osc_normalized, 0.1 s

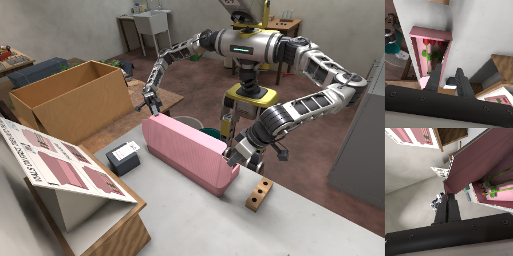R 496 -217 1008, 52 85 -6, -12 0 -99, 2. L 554 232 1031, 12 -47 -87, 99 -3 15, 30. Base. Camera 955 456 1535, -56 -55 -62, -64 77 -11

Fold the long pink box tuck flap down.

[0.025, -0.002, 0.030, 0.010, 0.177, -0.011, 1.00, 0.000, 0.000, 0.000, 0.000, 0.000, 0.000, 0.46, 0.000, 0.000, 0.000]
